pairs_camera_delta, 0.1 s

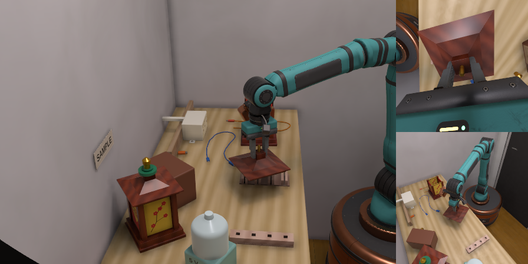R 207 72 1516, 5 89 46, -93 21 -30, 33. Camera 1723, -5 -89 -46

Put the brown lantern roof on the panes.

position x=+7 y=-56 z=+44 rotation rx=-0.5 ry=-8.8 rz=-4.6 grip=-33
